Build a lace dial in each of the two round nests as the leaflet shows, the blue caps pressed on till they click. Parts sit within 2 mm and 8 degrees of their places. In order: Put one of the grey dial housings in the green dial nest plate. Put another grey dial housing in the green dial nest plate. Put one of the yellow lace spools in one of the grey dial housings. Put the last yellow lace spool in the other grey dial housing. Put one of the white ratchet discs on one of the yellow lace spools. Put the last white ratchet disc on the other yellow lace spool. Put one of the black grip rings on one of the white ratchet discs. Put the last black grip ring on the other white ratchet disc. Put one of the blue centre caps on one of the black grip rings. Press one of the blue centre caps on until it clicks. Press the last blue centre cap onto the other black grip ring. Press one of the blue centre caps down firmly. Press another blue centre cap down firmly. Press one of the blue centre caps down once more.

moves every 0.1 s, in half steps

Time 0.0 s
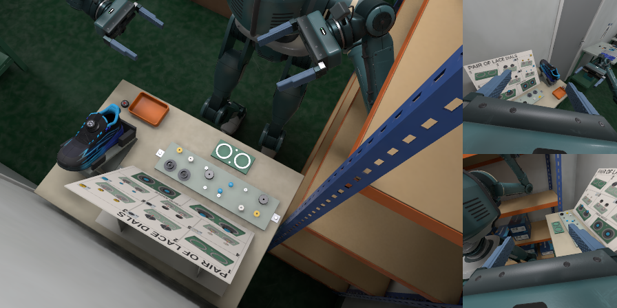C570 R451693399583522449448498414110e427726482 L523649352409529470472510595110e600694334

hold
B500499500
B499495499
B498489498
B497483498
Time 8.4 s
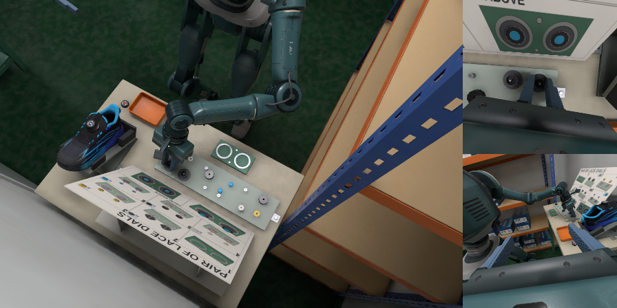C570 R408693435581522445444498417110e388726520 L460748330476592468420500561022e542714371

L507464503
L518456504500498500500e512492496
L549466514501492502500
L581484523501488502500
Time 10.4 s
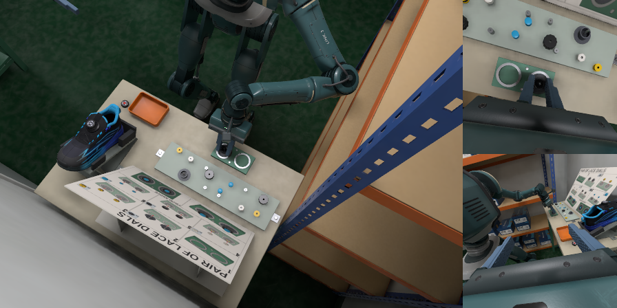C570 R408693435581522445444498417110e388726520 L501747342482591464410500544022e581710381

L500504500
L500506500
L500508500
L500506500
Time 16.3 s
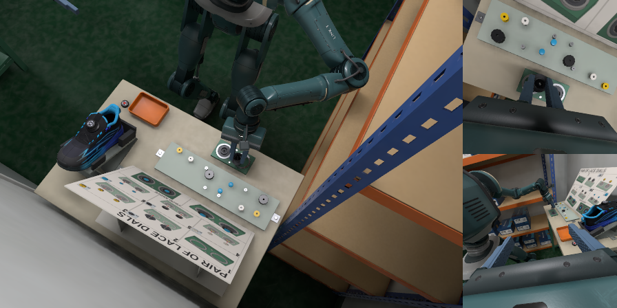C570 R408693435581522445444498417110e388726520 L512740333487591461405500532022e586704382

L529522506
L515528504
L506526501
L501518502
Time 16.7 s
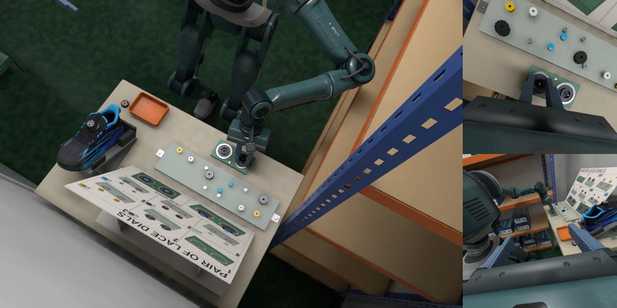C570 R408693435581522445444498417110e388726520 L515746333487591461405500532022e590703384

hold
hold
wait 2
L497502500
L497506500
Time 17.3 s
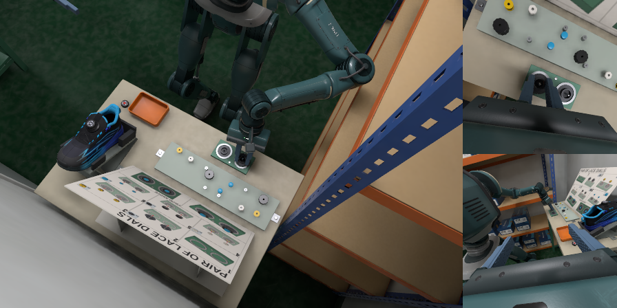C570 R408693435581522445444498417110e388726520 L515746334487591461405500532022e590704384

L500508500
L500506500
L500506500
L500506500
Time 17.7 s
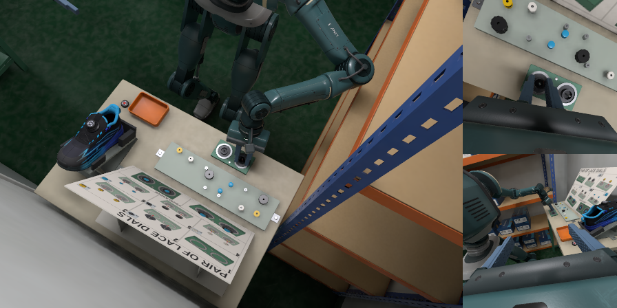C570 R408693435581522445444498417110e388726520 L515748334487591461405500532022e590704385

L500506500
hold
hold
L500502500500500500511
hold
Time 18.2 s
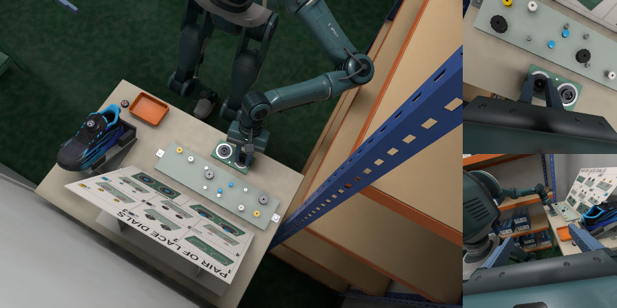C570 R408693435581522445444498417110e388726520 L515748334487591461405500532023e590704385

hold
hold
L500494500
L500484500
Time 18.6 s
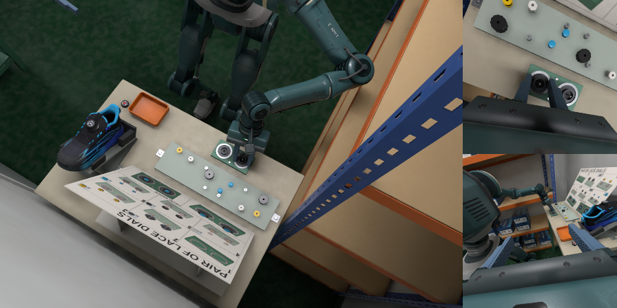C570 R408693435581522445444498417110e388726520 L515748334487591461405500532033e590704385

L493468500
L482456503500502500500
L456462507503508500497
L423478513502516499500
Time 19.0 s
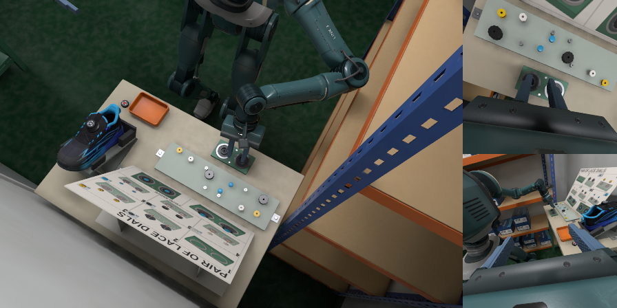C570 R408693435581522445444498417110e388726520 L508740335486592462406500535030e586705382

L401494517502522499500
L392498518502522499500
L391500519502522499500
L391500519500522500500
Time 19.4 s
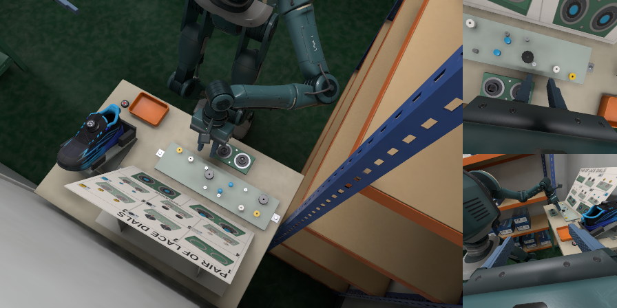C570 R408693435581522445444498417110e388726520 L485740339481592467414500550030e567712375

L397500517500522500500
L408500516500522500500
L429506511500518500500
L456516507
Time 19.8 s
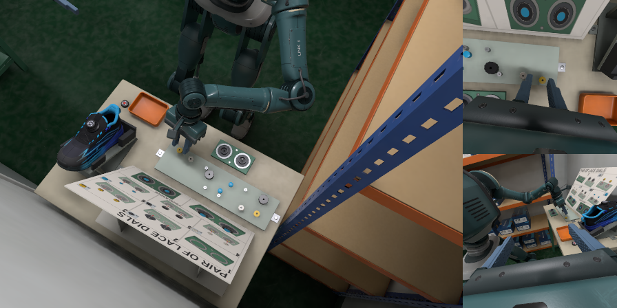C570 R408693435581522445444498417110e388726520 L468741342477592470421500562030e551714371

L478518503
L492510503
L498504501
hold
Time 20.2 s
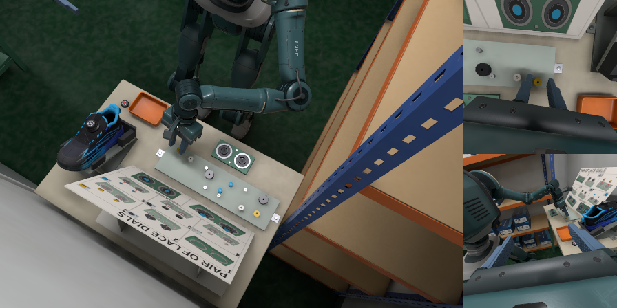C570 R408693435581522445444498417110e388726520 L466743342476592470421500562030e549715372

hold
hold
L500514500
L500530497
L500532497
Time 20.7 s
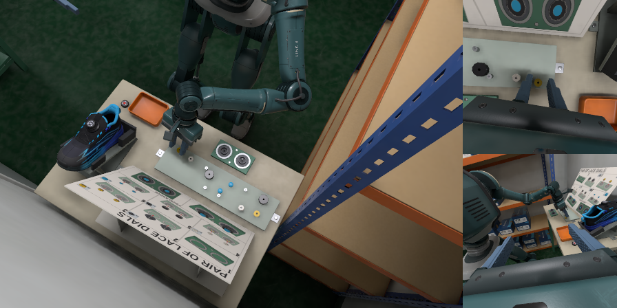C570 R408693435581522445444498417110e388726520 L466746342476592470421500562030e549716372

L500524500
L500514500
hold
hold
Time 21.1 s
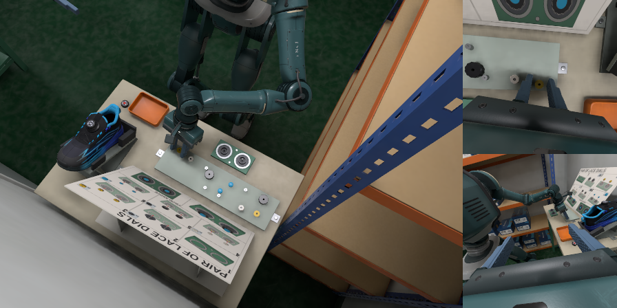C570 R408693435581522445444498417110e388726520 L466750342476592470421500562030e550717373

L500498500500500500483
hold
hold
hold
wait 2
